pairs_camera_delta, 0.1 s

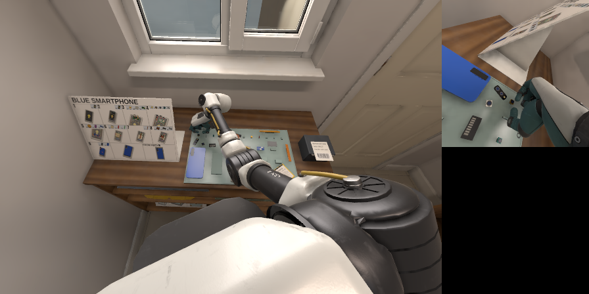R -104 -73 836, 1 54 84, -100 -6 5, 7, tips 18 31 106, 18 63 108, 7 43 74, -10 40 66, -22 39 59. Base. Camera 708, 1 -53 -85

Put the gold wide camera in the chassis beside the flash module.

position x=-15 y=+0 z=+13 rotation rx=+0.4 ry=+0.3 rz=+0.4 thumb thumb_x=+0 thumb_y=+0 thumb_z=+0 index index_x=+0 index_y=+0 index_z=+1 middle middle_x=+0 middle_y=+0 middle_z=+0 ring ring_x=+0 ring_y=+0 ring_z=+0 little little_x=+0 little_y=+0 little_z=+0 | base forward=+0 left=+0 turn_left=+0.0
